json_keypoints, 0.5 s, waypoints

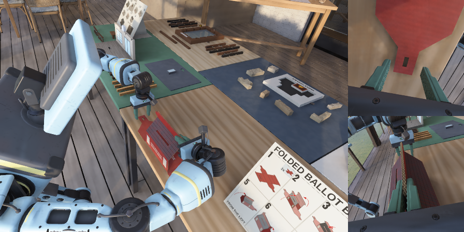R 604 23 953, -38 87 -33, 92 40 0, 6. L 474 322 829, -1 1 -100, -92 -40 1, 58. Base. Camera 439 -575 1587, 17 75 -64, 98 -16 8
{"right": {"points": [648.8, -80.5, 993.1, 592.0, 18.2, 953.2, 615.7, 28.4, 953.1]}, "left": {"points": [475.2, 320.7, 948.9, 438.0, 306.1, 829.3, 509.1, 337.0, 828.5]}, "base": [0.0, 0.0, 0.000]}

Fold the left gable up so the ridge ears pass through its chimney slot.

{"right": {"points": [648.6, -79.7, 992.5, 592.7, 18.9, 951.4, 614.7, 28.5, 951.4]}, "left": {"points": [475.2, 321.0, 931.4, 438.1, 306.2, 811.7, 509.2, 337.2, 811.0]}, "base": [-0.1, 0.0, 0.000]}
